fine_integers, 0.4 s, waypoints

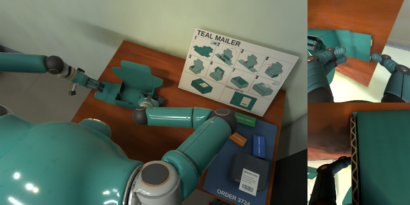R 483 -67 766, 76 9 -64, -10 99 1, 4, tips 0 -12 130, 12 10 129, -12 9 130. L 413 197 802, 23 -42 -88, 9 91 -41, 55, tips 0 37 134, 12 -36 136, -12 -35 135. Base. Camera 22 -250 1644, 43 17 -89, 34 -94 -1
48306,-6675,76563,-1093,22698,694,397,0,-1157,12953,1151,982,12882,-1151,919,13019,41259,19716,80195,601,28227,-6242,5549,0,3700,13447,1152,-3590,13567,-1152,-3527,13545,0,0,0

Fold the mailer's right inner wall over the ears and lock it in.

48361,-6872,75737,-744,22261,1316,0,0,306,11851,1152,84,12340,-1152,-267,12301,40809,19790,78643,574,28245,-6257,4431,0,3101,12947,1151,-3090,13067,-1151,-3027,13045,-1,-11,3
